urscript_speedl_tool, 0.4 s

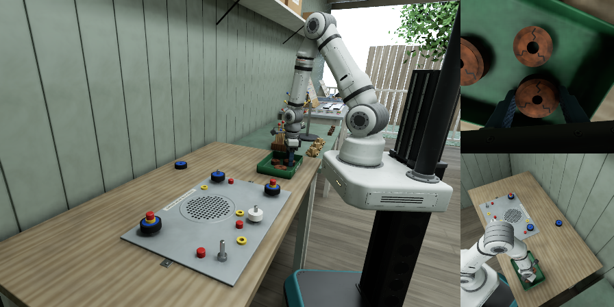R 295 434 1165, 0 100 0, 3 0 100, 57. Base. Camera 448, 1 32 95, 100 -2 0

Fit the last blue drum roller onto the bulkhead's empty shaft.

speedl(in_tool([0.000, 0.000, 0.000, 0.00, 0.00, 0.00]), a=5)
rq_move(100)
set_base([0.000, 0.000, 0.000])
